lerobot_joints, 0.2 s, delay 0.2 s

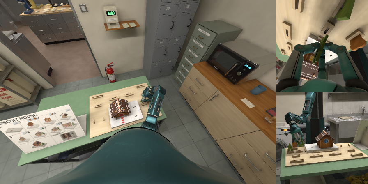R joints 22 23 84 39 -81 152, 535 -61 100, -4 34 -94, -96 -27 -5, 4, tips 0 -15 152, 7 4 151, -7 4 151. Torso joints 754. Base. Camera 104 -2 820, 59 -1 -81, -2 -100 0
{"j1.pos": 21.7, "j2.pos": 23.1, "j3.pos": 84.5, "j4.pos": 38.7, "j5.pos": -80.7, "j6.pos": 152.4, "grip.pos": 3, "thumb_x.pos": 0.0, "thumb_y.pos": -14.8, "thumb_z.pos": 152.1, "index_x.pos": 7.5, "index_y.pos": 4.3, "index_z.pos": 150.7, "middle_x.pos": -6.9, "middle_y.pos": 4.0, "middle_z.pos": 151.2, "t1.pos": 754.0, "forward.pos": 0.0, "left.pos": 0.0, "turn_left.pos": 0.0}

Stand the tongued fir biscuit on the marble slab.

{"j1.pos": 13.8, "j2.pos": 14.4, "j3.pos": 101.6, "j4.pos": 34.1, "j5.pos": -81.9, "j6.pos": 162.2, "grip.pos": 0, "thumb_x.pos": 0.0, "thumb_y.pos": -5.0, "thumb_z.pos": 147.3, "index_x.pos": 5.5, "index_y.pos": -1.7, "index_z.pos": 148.7, "middle_x.pos": -3.9, "middle_y.pos": -4.0, "middle_z.pos": 148.2, "t1.pos": 754.0, "forward.pos": -0.1, "left.pos": 0.0, "turn_left.pos": 0.0}
